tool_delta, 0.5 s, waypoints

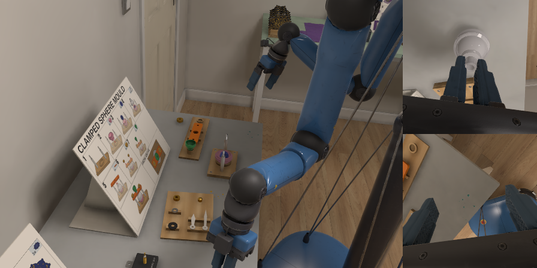R 261 650 1373, -30 95 9, 78 19 60, 94. L 88 746 590, -18 96 -23, 80 0 -60, 16. Base. Camera 1623, 3 54 84, 100 -6 0

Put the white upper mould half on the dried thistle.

R500500500 L522448412504503520499 B500500500
